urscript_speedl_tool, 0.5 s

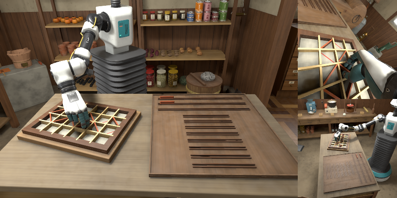R -272 487 668, 4 100 2, 52 0 -85, 13, tips 15 32 124, 21 60 125, 5 59 124, -9 38 59, -21 38 54. Base. Camera 531, -1 50 87, 100 3 0

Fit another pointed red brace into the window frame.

speedl(in_tool([0.002, 0.000, -0.027, 0.00, 0.00, 0.00]), a=5)
rq_move(219)
set_thumb([0.000, 0.000, 0.000])
set_index([0.000, 0.000, 0.000])
set_middle([-0.001, 0.006, 0.004])
set_ring([0.000, 0.000, 0.000])
set_little([0.000, 0.000, 0.000])
set_base([0.000, 0.000, 0.000])
